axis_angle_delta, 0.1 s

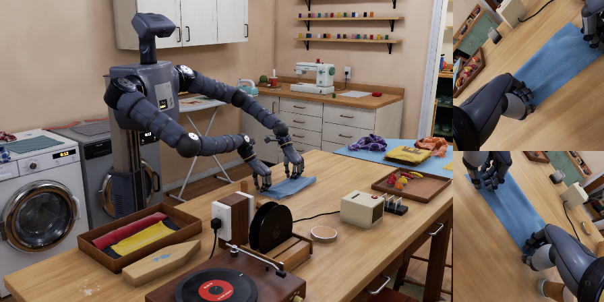R 517 107 19, -10 -1 -99, 99 6 -10, 9, tips 14 35 124, 22 59 126, 4 59 126, -13 60 122, -28 62 109. L 594 291 18, -9 4 -99, -89 44 10, 9, tips 15 -34 124, 21 -59 125, 4 -59 124, -13 -60 121, -27 -61 109. Base. Camera 1129 -1519 734, -41 86 -30, 90 43 -2

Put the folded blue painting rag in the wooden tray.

right position: -0.4 -0.7 -0.1; rotation: -0.41 0.91 0.03 0.2; gripper: 0.9; thumb: 0.0 0.0 0.0; index: -0.1 -0.1 0.0; middle: 0.0 0.0 0.0; ring: 0.0 0.0 0.0; little: 0.0 0.0 0.0
left position: 0.0 0.0 0.0; gripper: 0.9; thumb: 0.0 0.0 0.0; index: 0.0 0.0 0.0; middle: 0.0 0.0 0.0; ring: 0.0 0.0 0.0; little: 0.0 0.0 0.0
base: 0.0 0.0 0.0
